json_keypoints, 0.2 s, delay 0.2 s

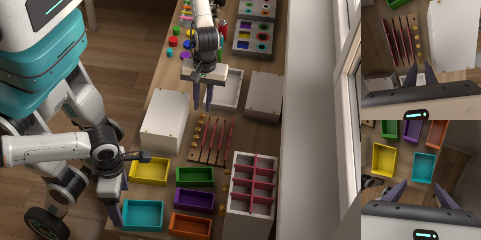R 480 -290 71, 5 2 -100, 40 -91 0, 94. L 524 117 68, 0 0 -100, -97 -23 0, 24. Base. Camera 871 -745 1090, -28 58 -76, 90 44 0
{"right": {"points": [474.0, -293.0, 190.8, 456.6, -238.4, 71.1, 502.6, -342.4, 70.9]}, "left": {"points": [523.8, 117.4, 188.1, 502.8, 111.9, 68.1, 545.4, 122.0, 68.2]}, "base": [0.0, 0.0, 0.000]}

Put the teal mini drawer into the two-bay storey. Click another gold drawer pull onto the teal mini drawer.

{"right": {"points": [474.1, -293.5, 183.3, 456.8, -238.9, 63.4, 502.8, -342.9, 63.4]}, "left": {"points": [524.0, 116.9, 182.4, 503.0, 111.4, 62.4, 545.5, 121.5, 62.4]}, "base": [-0.2, 0.0, 0.000]}
